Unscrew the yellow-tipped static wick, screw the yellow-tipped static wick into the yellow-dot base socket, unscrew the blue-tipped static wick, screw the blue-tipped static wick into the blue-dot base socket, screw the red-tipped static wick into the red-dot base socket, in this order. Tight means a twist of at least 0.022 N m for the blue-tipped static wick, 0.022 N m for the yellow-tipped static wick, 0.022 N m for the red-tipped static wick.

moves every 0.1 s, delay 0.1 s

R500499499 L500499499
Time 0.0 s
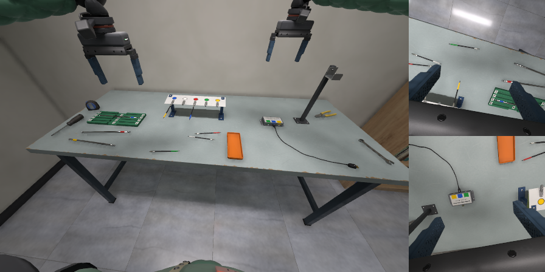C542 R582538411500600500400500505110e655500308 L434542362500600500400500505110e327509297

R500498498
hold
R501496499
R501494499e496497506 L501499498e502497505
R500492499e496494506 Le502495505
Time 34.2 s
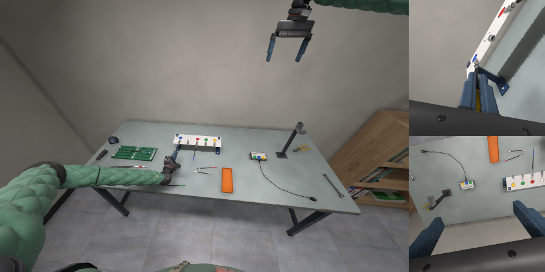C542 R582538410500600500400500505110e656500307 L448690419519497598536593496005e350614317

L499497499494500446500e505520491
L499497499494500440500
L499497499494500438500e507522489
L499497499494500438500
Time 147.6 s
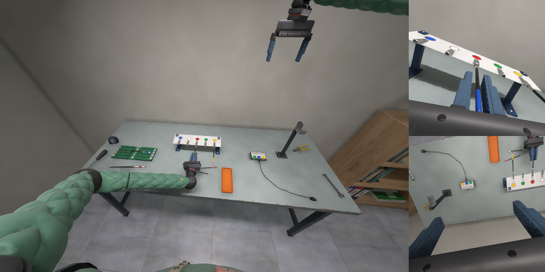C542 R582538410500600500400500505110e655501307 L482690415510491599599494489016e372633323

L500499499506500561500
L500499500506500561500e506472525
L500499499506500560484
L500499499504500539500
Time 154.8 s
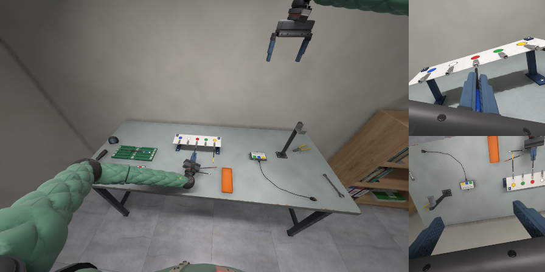C542 R582538409500600500400500505110e655501307 L482690415515492599591539490005e373624330

L497498500493500439500
L497499499494500440500e505524482
L497499500494500439500
L497499500493500439500e505522482
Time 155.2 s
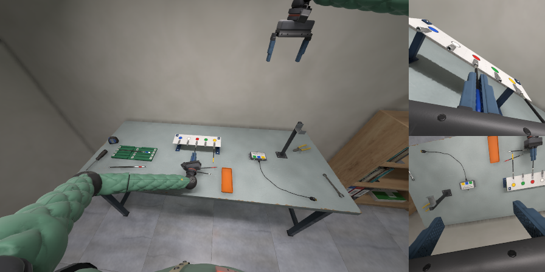C542 R582538410500600500400500505110e655501307 L481690415507492599583445490005e372637319

L497499500493500439500
L498500499494500439500e504520481
L498500499494500439500
L498500499493500440500e503518481
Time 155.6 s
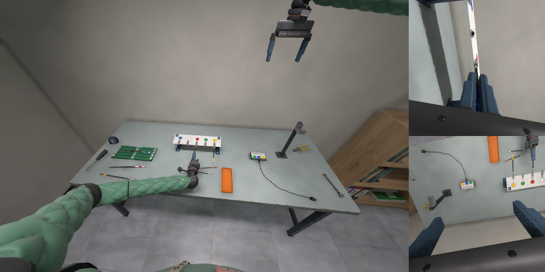C542 R582538410500600500400500505110e655501307 L481690415503498600521402497005e372644312

L498500499494500440500
L498500499493500439500e504518479
L499500499493500439500e504517479
L499500499493500438500
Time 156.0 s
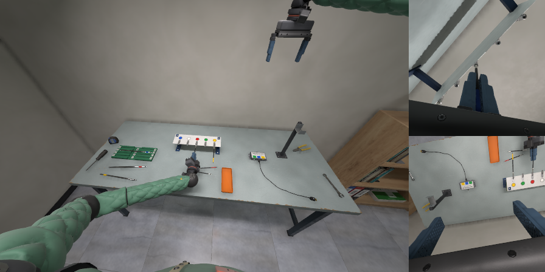C542 R582538410500600500400500505110e655501308 L481691416505506600431428508005e372653301

L499500499494500440500e506519477
L499500499493500439500
L500499499493499439500e510519476
L500499499494499440500
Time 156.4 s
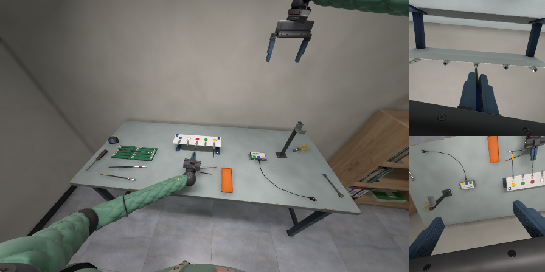C542 R582538410500600500400500505110e655501308 L482691416512508599401506511005e374661289

L500499499493500439500e515521473
L500499499493500440500e519523472
L500498499494500443511e522522473
L499499499496500461500
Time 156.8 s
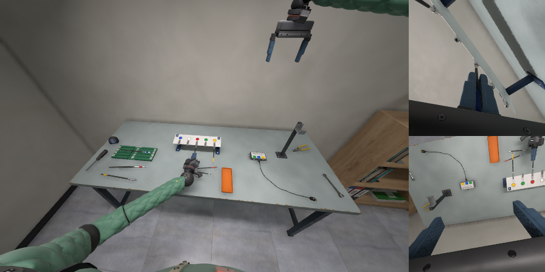C542 R582538410500600500400500505110e655501308 L482691416518505598439579507005e380670277

L499499499498500482500
hold
hold
L499498499
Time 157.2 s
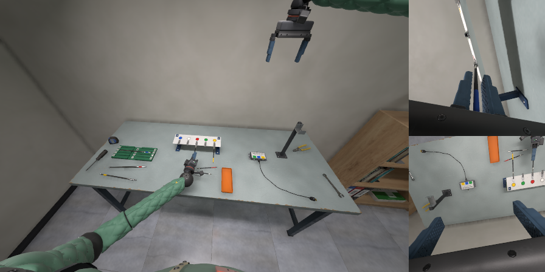C542 R582539410500600500400500505110e655501308 L482691415519504598452588506016e382671273

hold
hold
hold
L502500499496508511504e481483522
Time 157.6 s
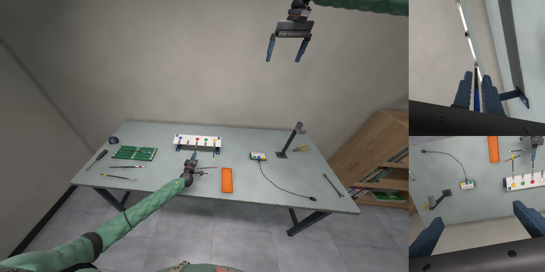C542 R582538410500600500400500505110e655501308 L482691415519504598452588506016e382671274

L504502498491515522500
L501502499489517525500
L501504497488516522500
L501503497487515520500
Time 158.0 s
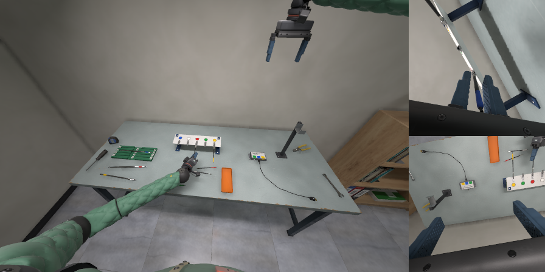C542 R582538410500600500400500505110e655501308 L484692415534525591429570508020e366655289

L501503496486513519500
L500503496485512517500
L500504495484511517500
L499503496484511518500
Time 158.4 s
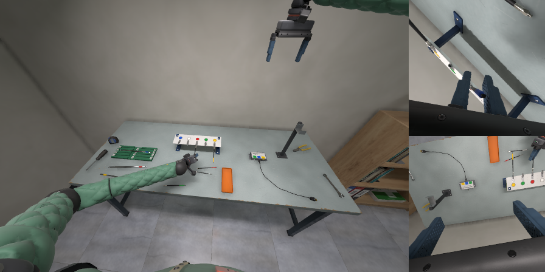C542 R582538410500600500400500505110e655501307 L484694414539551577415552509020e357633309

L499504495483510518500
L497503495481509518500
L497502494480508519500e516448551
L496503494476507522500
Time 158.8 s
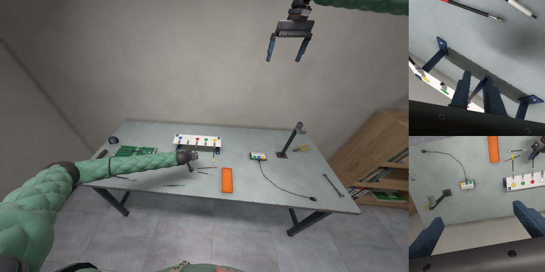C542 R582538410500600500400500505110e656501307 L484696412533573560406534510020e358619322

L494504493472506526500
L494501493469505530500
L493500493470502532500
L493497497475498534500e570481544
